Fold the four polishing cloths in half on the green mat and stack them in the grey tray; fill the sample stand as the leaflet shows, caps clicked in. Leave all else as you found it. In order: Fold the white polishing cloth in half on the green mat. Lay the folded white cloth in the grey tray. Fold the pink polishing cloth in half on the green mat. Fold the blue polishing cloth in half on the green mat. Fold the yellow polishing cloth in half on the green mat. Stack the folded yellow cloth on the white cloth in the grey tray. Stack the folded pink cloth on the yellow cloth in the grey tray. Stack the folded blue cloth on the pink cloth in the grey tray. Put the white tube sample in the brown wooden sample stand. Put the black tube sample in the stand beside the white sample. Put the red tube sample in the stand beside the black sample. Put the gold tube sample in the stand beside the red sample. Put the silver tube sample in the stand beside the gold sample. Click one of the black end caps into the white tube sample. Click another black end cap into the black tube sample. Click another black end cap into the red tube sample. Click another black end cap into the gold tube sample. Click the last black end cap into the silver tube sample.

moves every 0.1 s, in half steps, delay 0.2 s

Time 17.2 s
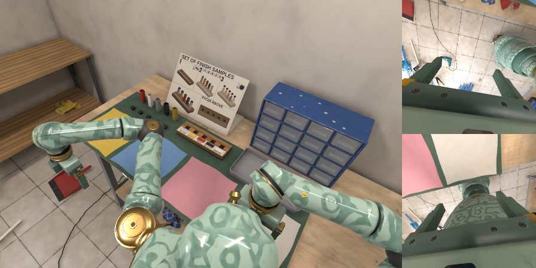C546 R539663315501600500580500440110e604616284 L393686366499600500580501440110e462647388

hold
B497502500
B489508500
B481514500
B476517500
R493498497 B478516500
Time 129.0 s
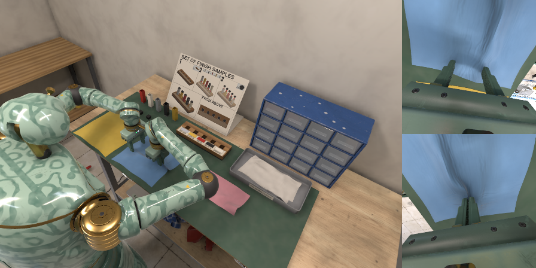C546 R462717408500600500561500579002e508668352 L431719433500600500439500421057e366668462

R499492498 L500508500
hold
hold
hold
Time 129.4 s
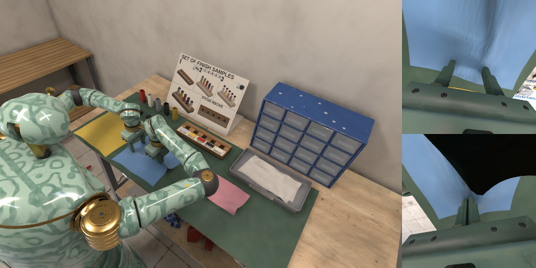C546 R462714408500600500561500579002e508667352 L431721433500600500439500421057e366669462

L499500498
L499504498
L499506498
L498508501
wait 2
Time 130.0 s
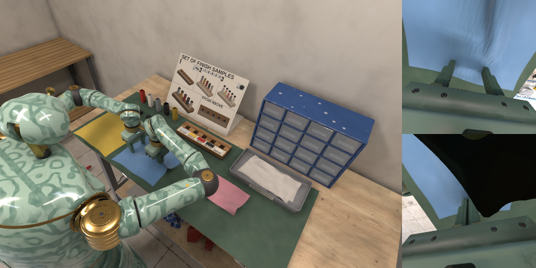C546 R462714408500600500561500579002e508667352 L431721433500600500439500421057e366669462

L498508501500500500494
hold
hold
L498506501
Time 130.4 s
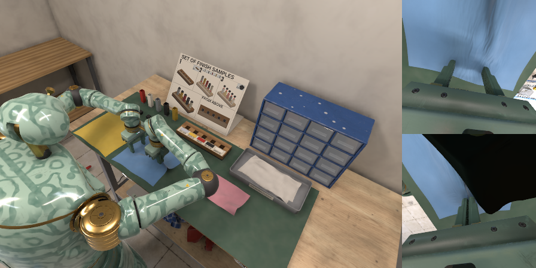C546 R462714407500600500561500579002e508667352 L431721433500600500439500421052e366669462

L498506501500500500494
hold
R500498500
hold
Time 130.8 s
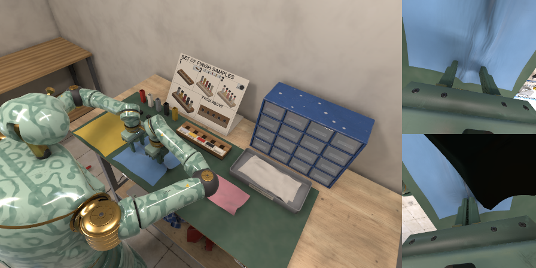C546 R462714407500600500561500579002e508667352 L431721433500600500439500421046e365669462

L497508499500500500494
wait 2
L498506501
L498506501501500502494
hold
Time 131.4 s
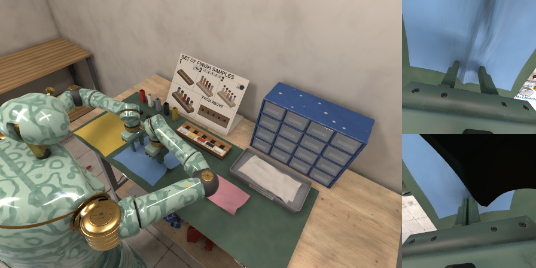C546 R462714407500600500561500579002e508667352 L431721433500600500439500421041e365669462

hold
L498508501
L498508501500500500494
hold
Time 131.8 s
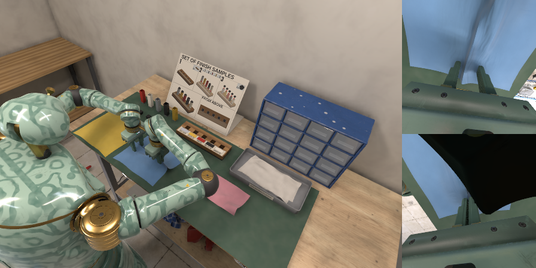C546 R462714407500600500561500579002e508667352 L431721433500600500439500421036e366669462

L498506501
hold
L498506501500500500494
hold
hold
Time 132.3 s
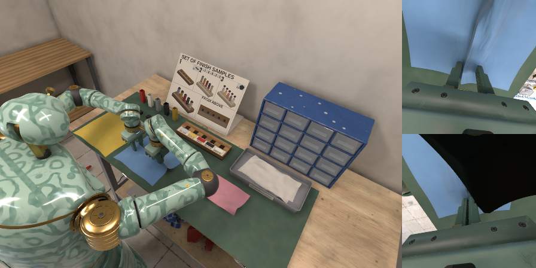C546 R462714407500600500561500579002e508667352 L431721434500600500439500421025e366669462

hold
L496508500500500500494
hold
hold
L497506502
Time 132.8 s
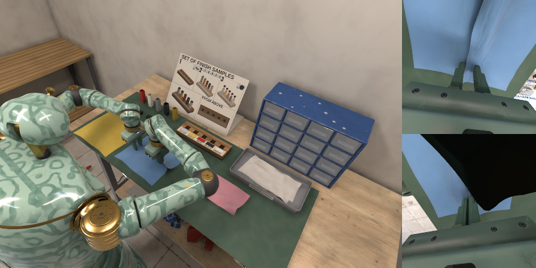C546 R462714407500600500561500579002e508667352 L431721434500600500439500421020e365669462

L497506502500500500494
hold
hold
L497508499
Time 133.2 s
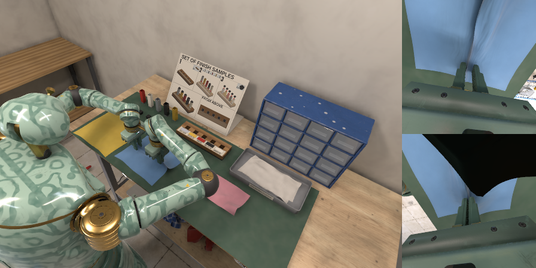C546 R462714407500600500561500579002e508667352 L431721434501600500439500421014e365669462

L497508499501500502495
L496508500
hold
L497506502
L497506502500500500494
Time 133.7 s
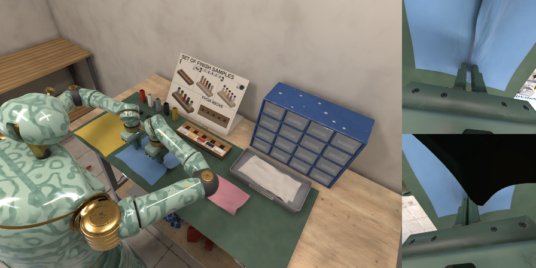C546 R462714407500600500561500579002e508667352 L431721433500600500439500421011e365669462

L497506502500500500494
hold
hold
L497508502
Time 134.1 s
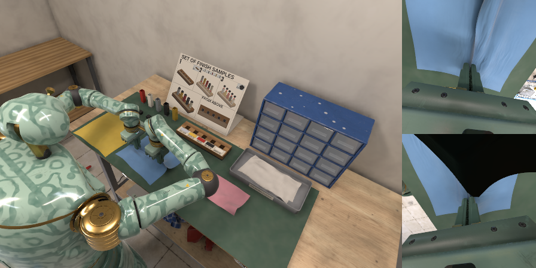C546 R462714407500600500561500579002e508667352 L431721434501600500439501421002e365669462

hold
hold
hold
L497506502
hold
hold
hold
L497508502
hold
hold
hold
L497506502
hold
hold
hold
L497508502
hold
hold
hold
L497506502
hold
hold
hold
L497508502
hold
hold
hold
L497506502
hold
hold
hold
L497508502
hold
hold
hold
L497506502
hold
hold
hold
L498508501
hold
hold
L497506502
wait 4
L498508501
hold
hold
hold
R500494500 L497502502
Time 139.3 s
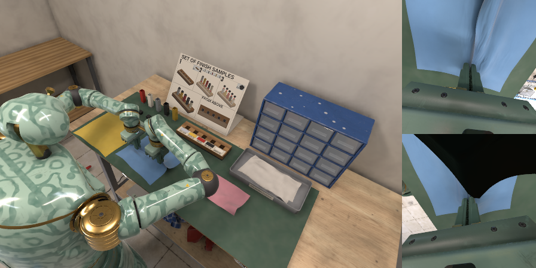C546 R462714407500600500561500579002e508667352 L431721434501600500439501421002e365669462

R500490500 L498494501
R498482501 L498484501
R497478499 L499474498
R498470497 L498464497
R498466497 L497458495499500503500
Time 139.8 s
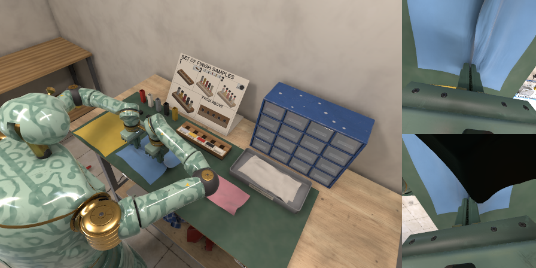C546 R462712408500600500561500579002e508665353 L431719434500600500439500421002e365668462

R497458495 L496448493
R494454494 L495444491
R492450491 L494438490
R491448489 L492438486
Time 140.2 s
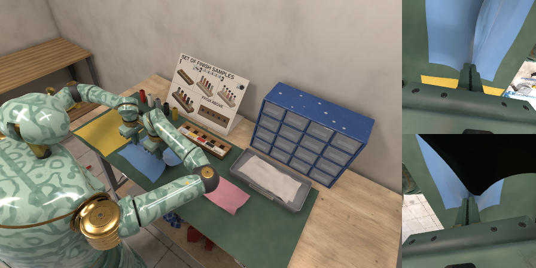C546 R461704407500600500561500579002e508660353 L430710433500600500439500421002e366661463

R489450486 L490440483
R485454483 L486444481
R484460482 L483450480
R487466482 L483458480
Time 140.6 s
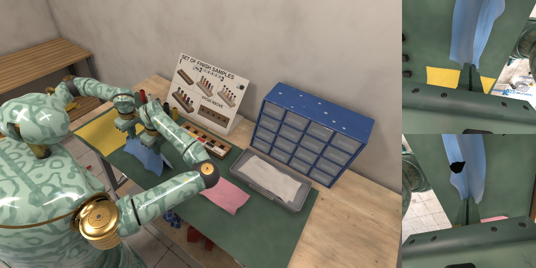C546 R459694405500600500561500579002e508654353 L429698430500600500439500421002e366654462

R489474486 L487468482
R490478487 L491474485
R492484491 L493482488
R493488493 L492486491
